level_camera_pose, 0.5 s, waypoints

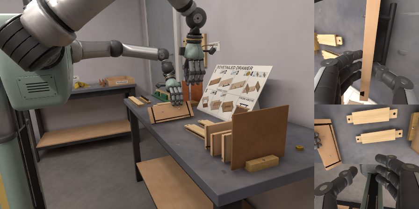R 130 102 857, -10 98 15, 31 18 -93, 34, tips 0 -27 145, 23 25 146, 0 25 147, -23 24 147. L 86 260 1108, 12 83 -55, -24 56 79, 12, tips 0 16 144, 23 -14 146, 0 -14 146, -23 -14 146. Base. Camera 1141, -2 22 97, 100 7 0
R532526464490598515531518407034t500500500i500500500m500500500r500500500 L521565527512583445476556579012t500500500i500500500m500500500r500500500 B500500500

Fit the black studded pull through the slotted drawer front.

L520569533519560422483580557000t500478489i500512494m500512496r500511496
